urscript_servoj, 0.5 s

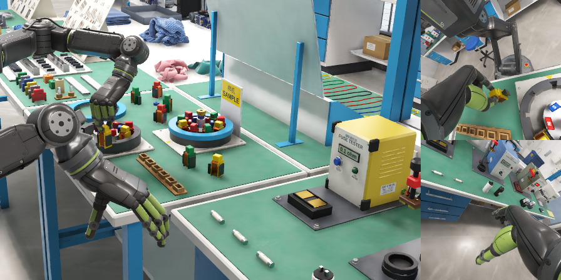R joints 96 97 -80 128 -105 74 -138, 382 -400 192, 1 0 -100, 99 -16 0, 96, tips 15 -12 123, 21 106 124, 4 106 125, -13 107 122, -28 104 102. L joints 89 64 -90 97 126 -99 -104, 365 298 116, 0 0 -100, 76 65 0, 4, tips 15 -32 124, 16 -58 126, 6 -45 63, -10 -42 56, -22 -42 51. Torso joints 379. Base. Camera 335 -1310 733, 18 91 -38, 98 -18 3
servoj([1.6728, 1.6846, -1.3953, 2.2348, -1.8329, 1.2985, -2.4043]) # right
rq_move(0) # right
set_thumb([0.015, -0.012, 0.123]) # right
set_index([0.021, 0.106, 0.124]) # right
set_middle([0.004, 0.106, 0.125]) # right
set_ring([-0.013, 0.107, 0.122]) # right
set_little([-0.028, 0.104, 0.102]) # right
servoj([1.5610, 1.1206, -1.5760, 1.6902, 2.1914, -1.7312, -1.8164]) # left
rq_move(244) # left
set_thumb([0.015, -0.032, 0.124]) # left
set_index([0.016, -0.058, 0.126]) # left
set_middle([0.006, -0.045, 0.063]) # left
set_ring([-0.010, -0.042, 0.056]) # left
set_little([-0.022, -0.042, 0.051]) # left
set_torso([0.379])
set_base([0.000, 0.000, 0.0000])

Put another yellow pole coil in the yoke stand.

servoj([1.5651, 1.4460, -1.5164, 1.7663, 2.2264, -1.5750, -1.5035]) # left
rq_move(255) # left
set_thumb([0.016, -0.044, 0.121]) # left
set_index([0.018, -0.045, 0.121]) # left
set_little([-0.021, -0.041, 0.051]) # left
